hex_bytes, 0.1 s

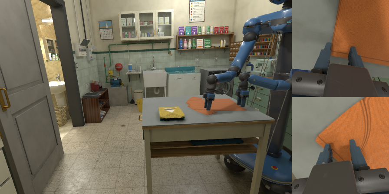R 466 436 1161, -10 99 1, 3 0 100, 40. L 750 434 1195, 0 100 0, 3 0 100, 40. Base. Camera 1298, -1 27 96, 100 5 0

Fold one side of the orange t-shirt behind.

81179B8078008008009347D281780E8027FE81A942800800800
